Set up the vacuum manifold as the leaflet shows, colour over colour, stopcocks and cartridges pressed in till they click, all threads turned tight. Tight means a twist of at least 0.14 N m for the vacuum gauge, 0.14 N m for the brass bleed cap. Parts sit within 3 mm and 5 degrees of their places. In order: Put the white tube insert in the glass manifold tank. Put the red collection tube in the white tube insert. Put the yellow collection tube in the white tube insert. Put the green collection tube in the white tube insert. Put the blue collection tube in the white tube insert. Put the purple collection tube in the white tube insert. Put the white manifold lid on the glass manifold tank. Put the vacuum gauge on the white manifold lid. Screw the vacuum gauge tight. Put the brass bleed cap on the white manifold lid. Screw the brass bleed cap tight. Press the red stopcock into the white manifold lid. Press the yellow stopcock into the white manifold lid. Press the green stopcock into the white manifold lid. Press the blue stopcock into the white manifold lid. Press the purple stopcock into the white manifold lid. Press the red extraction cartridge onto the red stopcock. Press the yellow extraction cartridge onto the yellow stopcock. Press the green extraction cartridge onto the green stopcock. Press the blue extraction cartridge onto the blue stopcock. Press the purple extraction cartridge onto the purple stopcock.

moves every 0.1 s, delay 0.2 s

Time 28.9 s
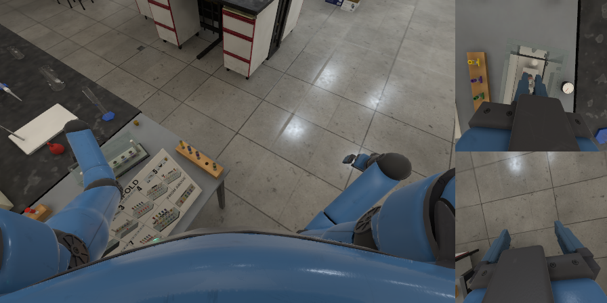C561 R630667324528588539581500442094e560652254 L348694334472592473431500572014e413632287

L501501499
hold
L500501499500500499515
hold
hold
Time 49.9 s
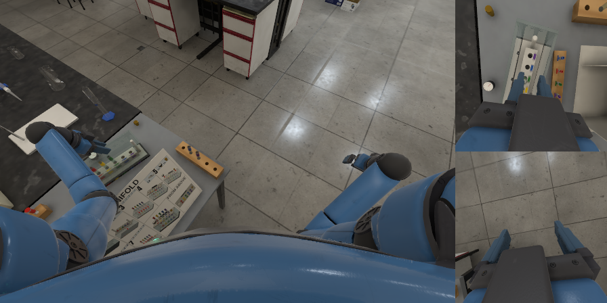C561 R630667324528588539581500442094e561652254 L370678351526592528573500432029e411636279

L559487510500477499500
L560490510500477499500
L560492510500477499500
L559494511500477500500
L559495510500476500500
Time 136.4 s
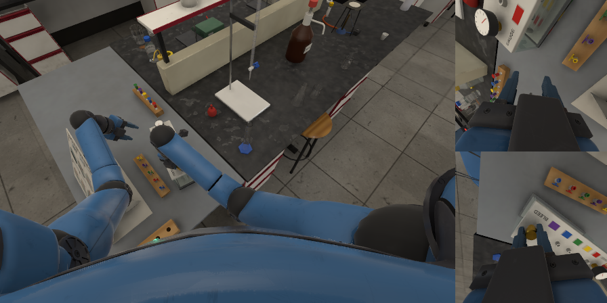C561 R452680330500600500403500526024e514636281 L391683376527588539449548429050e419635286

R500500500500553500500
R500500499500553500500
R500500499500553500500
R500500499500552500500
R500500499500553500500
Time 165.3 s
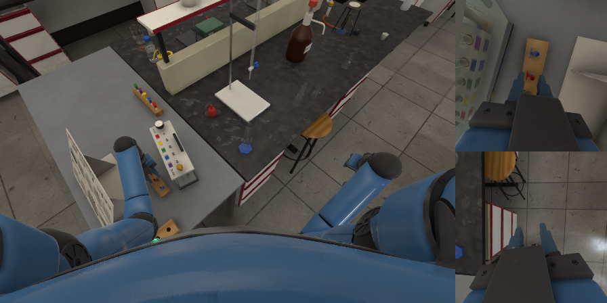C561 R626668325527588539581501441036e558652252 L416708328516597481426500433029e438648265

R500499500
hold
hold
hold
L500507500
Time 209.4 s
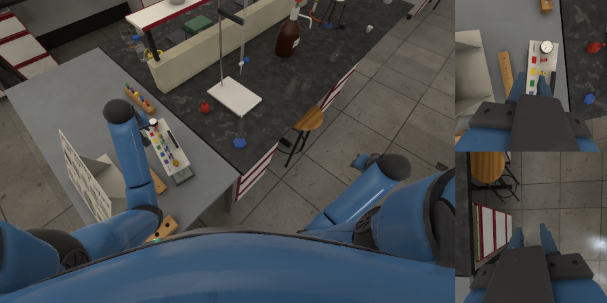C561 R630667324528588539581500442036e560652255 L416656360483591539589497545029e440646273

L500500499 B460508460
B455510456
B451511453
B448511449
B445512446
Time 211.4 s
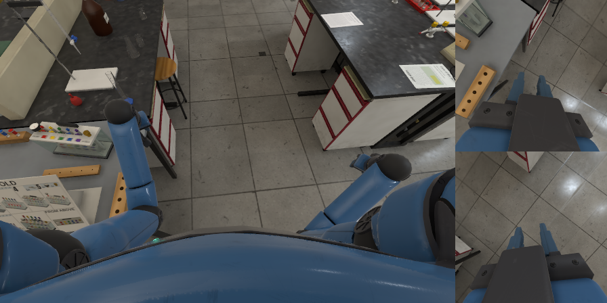C561 R629668324527588540581501442036e559652259 L416655360483590539589497545029e439647275

B438514439
B440513441
B443512445
B447511448
B450510451
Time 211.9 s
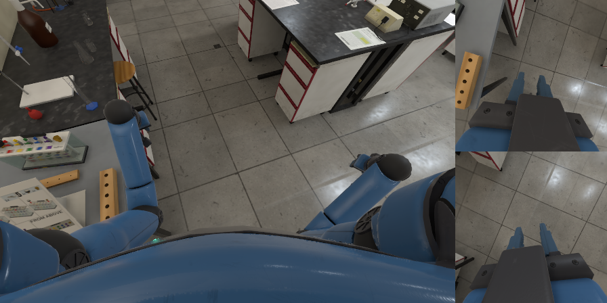C561 R630667324528588540581501442036e560652258 L416655361483590539589497545029e440647274

B454510455
B458509459
B462508463
B467506467
B471505472
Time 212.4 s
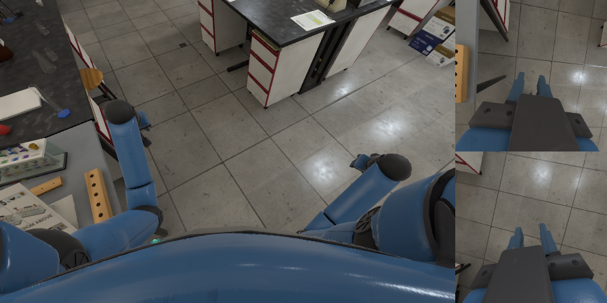C561 R630667324528588540581501442036e560652257 L416655361483590539589497545029e440647274

B476504476
B481504481
B486503486
B490501491
hold
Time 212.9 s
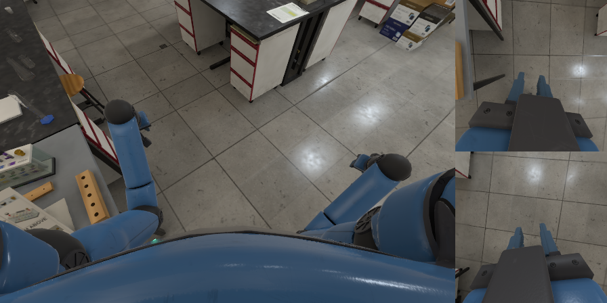C561 R629667324528588540581501442036e560652255 L416655361483590539589497545029e440647273

hold
hold
hold
hold
hold
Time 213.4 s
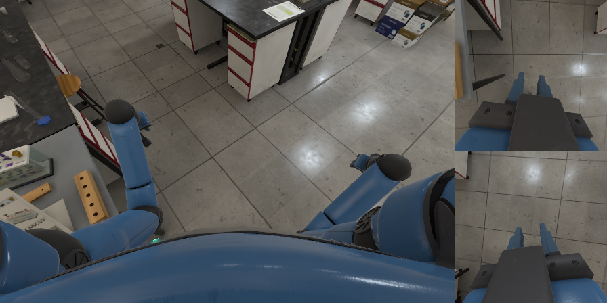C561 R630667324528588539581501442036e560652253 L416656360483591539589497545029e441647272

hold
B500501500
B499504500
B498508500
B497511500
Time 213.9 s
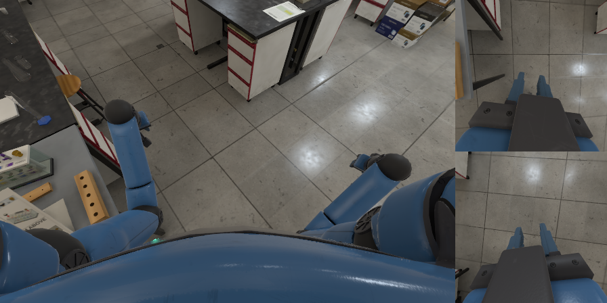C561 R630667324528588539581501442036e560652254 L416655360483590539589497545029e441647273

B497514500
B496517500
B495520500
B494523500
B493527500
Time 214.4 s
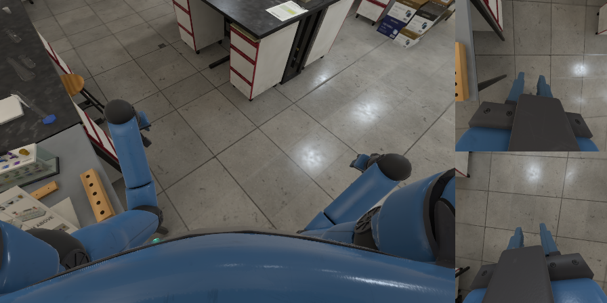C561 R630667324528588539581501442036e560652253 L416656360483590539589497545029e441647272

B492529500
B492532500
B492535499
B491537499
B490539500
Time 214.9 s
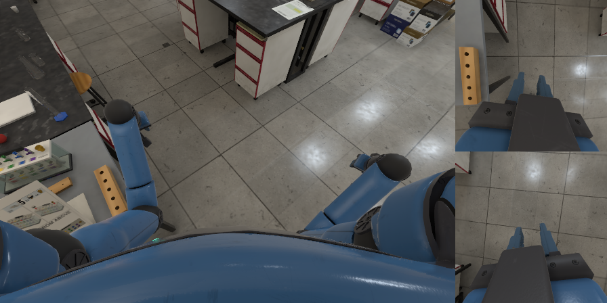C561 R629667324528588539581501442036e562652254 L416655360483590539589497545029e442647273

B489542500
B489545500
B488546500
B488547500
B487550500
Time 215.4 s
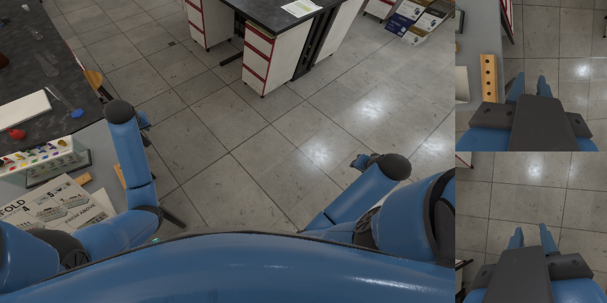C561 R629668324528588539581501442036e562652254 L416655360483590539589497545029e443647273

B487551500
B487552500
B487553500
B487554499
B486555499
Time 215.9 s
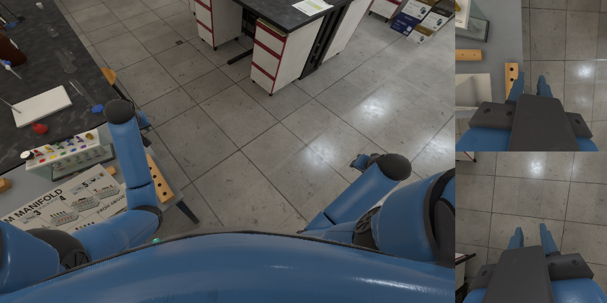C561 R630667324528588539581501442036e563652254 L416656360483590539589497545029e444647273

B486555500
B486555500
B486556500
B486556500
B486556500
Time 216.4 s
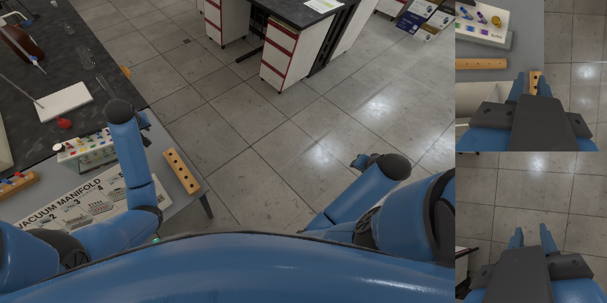C561 R630667324528588539581501442036e563652255 L416656360483590539589497545029e444647273

B486555500
B486554500
B487553499
B487552499
B487551500
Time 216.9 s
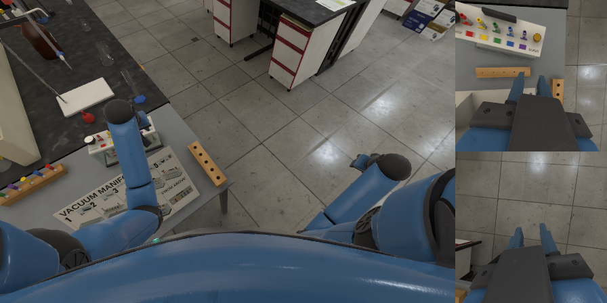C561 R630667324528588539581501442036e560652253 L416656360483591539589497545029e441647272

B487549500
B488547500
B489546500
B489544500
B489542500
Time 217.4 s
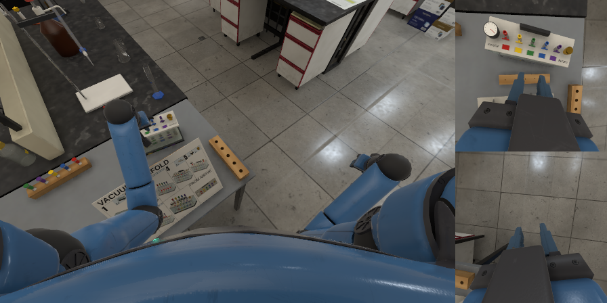C561 R630667324528588539581501442036e563652254 L416656360483590539589497545029e444647273

B490540500
B491537500
B491535500
B492532500
B493529499
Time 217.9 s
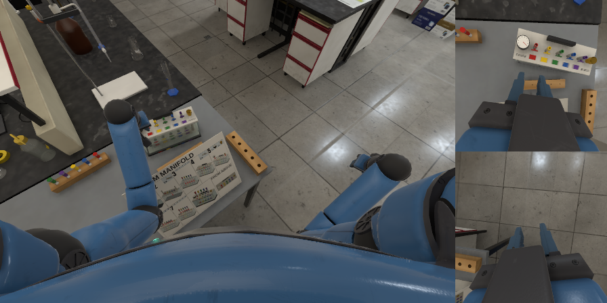C561 R630667324528588539581501442036e562652254 L417656360483590539589497545029e443647273

B493526499
B494524500
B495521500
B496517500
B496514500
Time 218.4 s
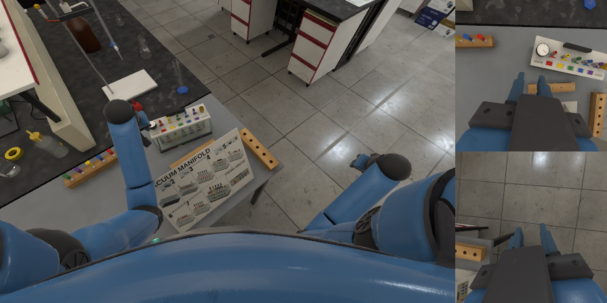C561 R630667324528588539581501442036e561652254 L416656360483590539589497545029e442647273

B497511500
B498508500
hold
hold
hold
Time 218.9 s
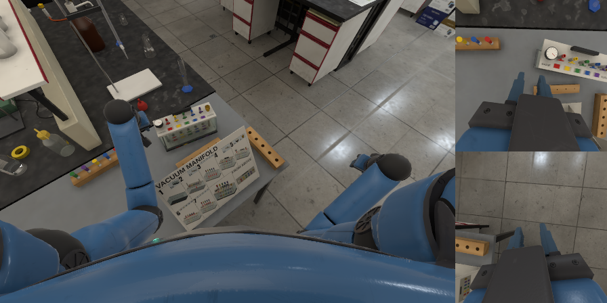C561 R630667324528588539581501442036e561652254 L416656360483590539589497545029e441647272

hold
hold
hold
L494492500
L488487501
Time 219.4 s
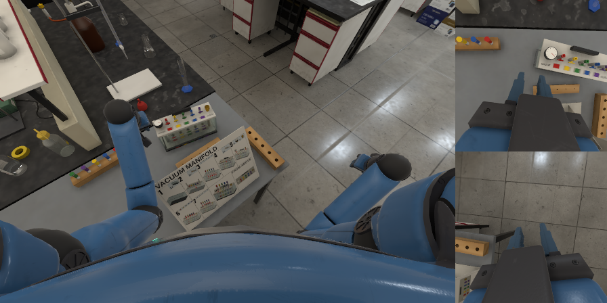C561 R629667324528588539581501442036e560652253 L416656360483590539589497545029e440647272

L477496502500501500500
L465510503500502501500
L456523503500503501500
L451532503500503501500
L449537503500502501500
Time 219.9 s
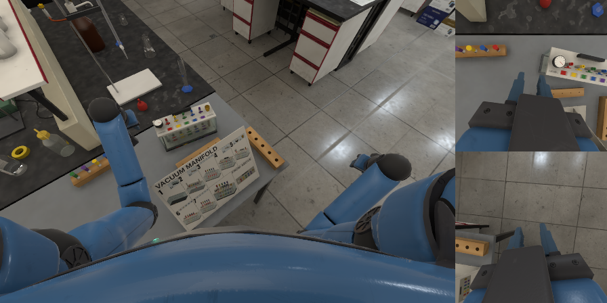C561 R629667324528588539581501442036e560652253 L404656362483590539590498543029e436645274

L451539503500502501500
L453541503500502501500
L454541504501502502500
L457541503501502502500
L463539502
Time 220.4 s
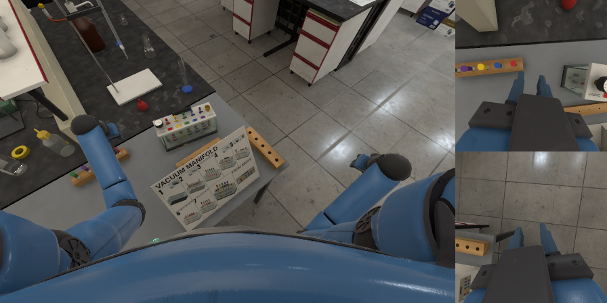C561 R630667324528588539581501442036e560652254 L377678364484591540592499539029e428644274

L477533501500501501500
L490525500
L497514501
L500505500
L501501500
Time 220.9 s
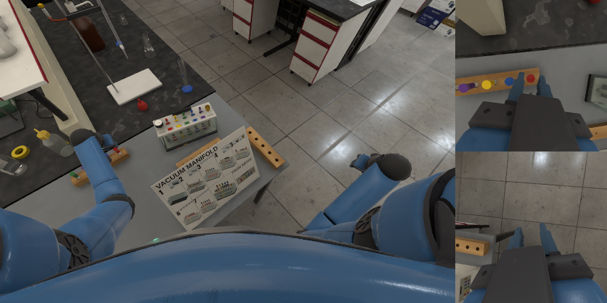C561 R630667324528588539581501442036e560652253 L363696364484590540593500537029e421641277

hold
hold
hold
L500507501499500500500
L501515503497500499500
L501517503
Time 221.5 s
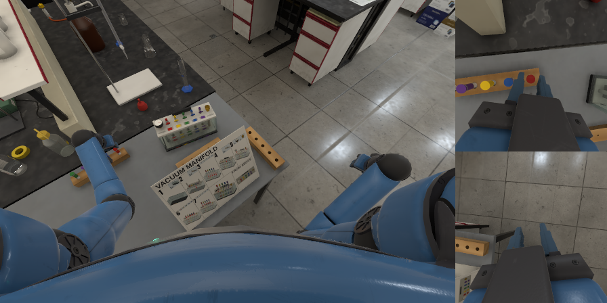C561 R630667324528588539581501442036e560652253 L363696365484590540593500537029e421641277

L500516501
L500510499
L500503499
hold
hold
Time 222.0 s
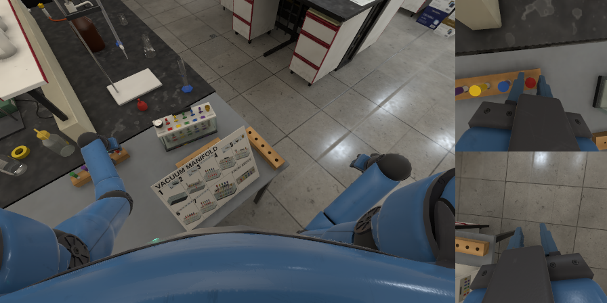C561 R630667324528588539581501442036e560652253 L363704365485591538593500537029e419639279

L500500500500500500471
L500500500
hold
hold
L500497500
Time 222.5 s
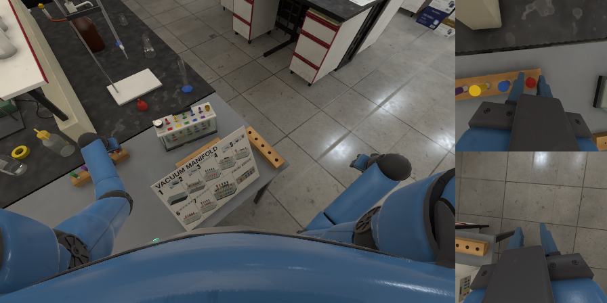C561 R630667324528588539581501442036e560652253 L363704365485591538593500537029e419639280

L500484500
L501470500
L503462501
L508460503500501500500
L523460509500503500500
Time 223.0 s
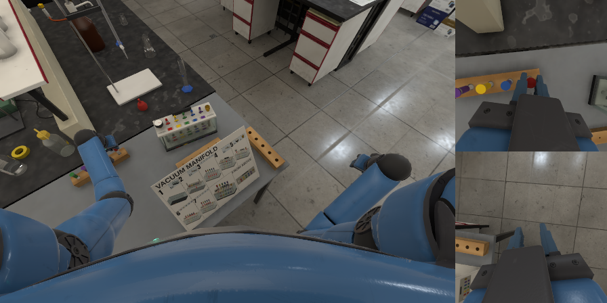C561 R630667324528588539581501442036e560652253 L363698365484591538593500537019e420639279

L537462515500504500500
L546463518500504500500
L551464519500504500500
L553466520501505500500
L553467520501505500500
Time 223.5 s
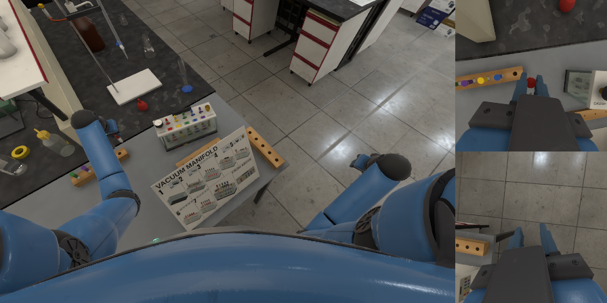C561 R630667324528588539581501442036e560652253 L378676371486591539595501533019e425640281

L553468520500505499500
L554469521500505499500
L555472522501505500500
L554477521501505500500
L546489517501504499500
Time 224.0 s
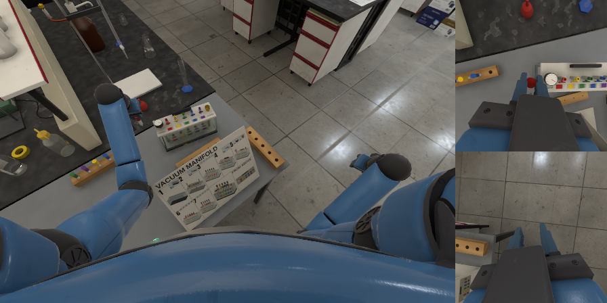C561 R630667324528588539581501442036e560652254 L408657382489591541597501524019e434638289

L535501513500503499500
L520512508500502500500
L508517503
L502514500
L500507500
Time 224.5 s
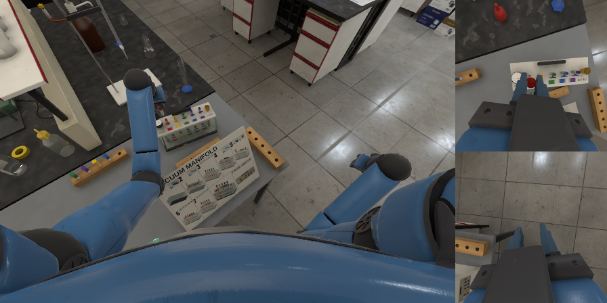C561 R629667324528588539581501442036e560652253 L429653390492590542598500518019e442635294

hold
hold
hold
L499503499501500499500
L497507499
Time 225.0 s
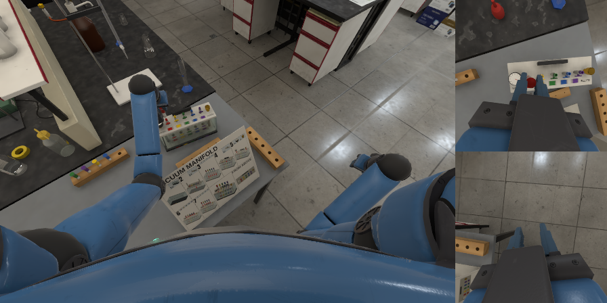C561 R630667324528588539581501442036e560652253 L430658391492590543598500517019e442636293

L498509500
L499511500500500499500
L500514499
L500517499
L500513500
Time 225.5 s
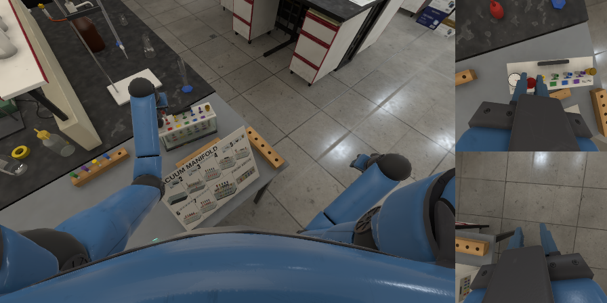C561 R630667324528588540581501442036e560652254 L429660391493590544598499517019e442637292

L499507500
L499504501
L499502501
L500501500
hold
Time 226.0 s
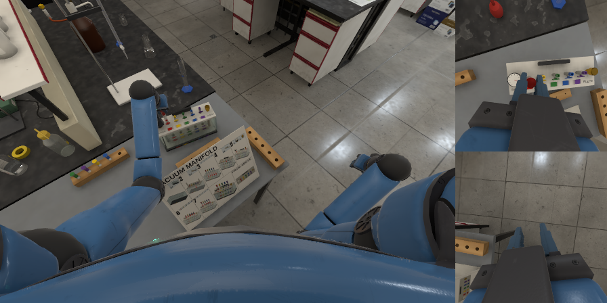C561 R630667324528588539581501442036e560652254 L429662391493590544598499517019e442638291

hold
L500501500500500500510
hold
hold
hold
